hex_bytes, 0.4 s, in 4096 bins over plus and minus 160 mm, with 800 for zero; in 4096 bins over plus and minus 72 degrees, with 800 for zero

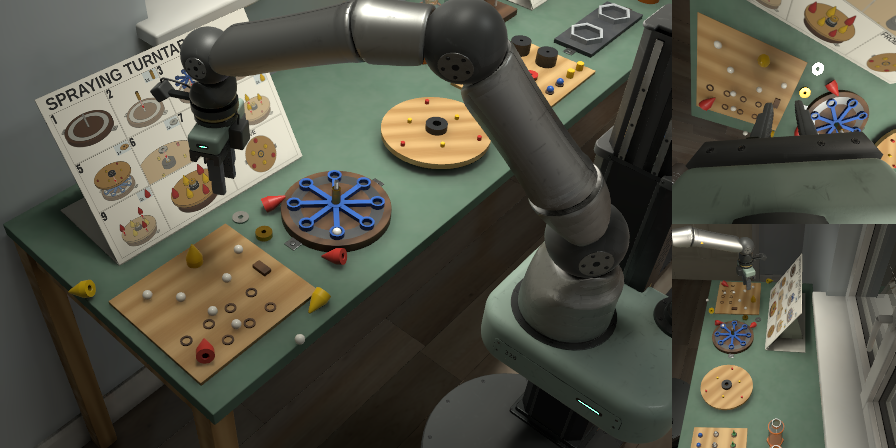R -171 807 941, 0 100 0, 27 0 96, 31. Camera 978, 0 69 72, 100 -1 0

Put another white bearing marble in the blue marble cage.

7FD7FDC0B800800800B86
